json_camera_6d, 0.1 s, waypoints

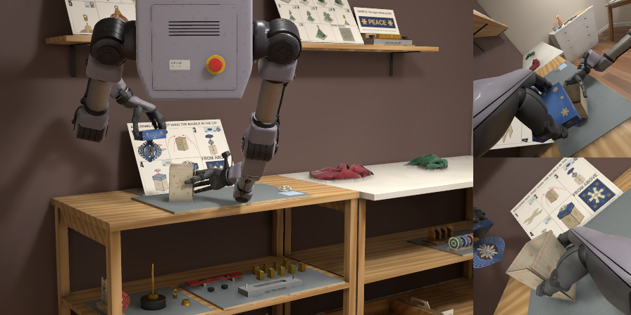R -168 79 2402, -97 24 -3, -6 -9 99, 82, tips 15 2 126, 25 98 126, 5 98 126, -15 99 122, -38 94 107. L -301 -86 2366, 16 98 9, -87 19 -46, 83, tips 15 -2 125, 25 -101 126, 5 -98 126, -15 -98 122, -38 -94 107. Base. Camera 443, 0 -99 -12
{"right": {"position": [-0.168, 0.079, 2.402], "rotation": [-0.240, -0.965, -0.105, -0.056, -0.094, 0.994], "gripper": 0.082, "thumb": [0.015, 0.002, 0.126], "index": [0.025, 0.098, 0.126], "middle": [0.005, 0.098, 0.126], "ring": [-0.015, 0.099, 0.122], "little": [-0.038, 0.094, 0.107]}, "left": {"position": [-0.301, -0.086, 2.366], "rotation": [0.467, 0.007, -0.884, -0.869, 0.186, -0.458], "gripper": 0.083, "thumb": [0.015, -0.002, 0.125], "index": [0.025, -0.101, 0.126], "middle": [0.005, -0.098, 0.126], "ring": [-0.015, -0.098, 0.122], "little": [-0.038, -0.094, 0.107]}, "base": [0.000, 0.000, 0.000]}

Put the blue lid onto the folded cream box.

{"right": {"position": [-0.169, 0.079, 2.402], "rotation": [-0.240, -0.965, -0.105, -0.056, -0.094, 0.994], "gripper": 0.066, "thumb": [0.014, 0.012, 0.127], "index": [0.026, 0.092, 0.127], "middle": [0.005, 0.093, 0.126], "ring": [-0.016, 0.096, 0.123], "little": [-0.038, 0.093, 0.107]}, "left": {"position": [-0.259, -0.090, 2.368], "rotation": [0.275, 0.056, -0.960, -0.954, 0.141, -0.266], "gripper": 0.069, "thumb": [0.015, -0.026, 0.124], "index": [0.030, -0.094, 0.128], "middle": [0.003, -0.088, 0.126], "ring": [-0.017, -0.094, 0.123], "little": [-0.038, -0.094, 0.107]}, "base": [0.000, 0.000, 0.000]}
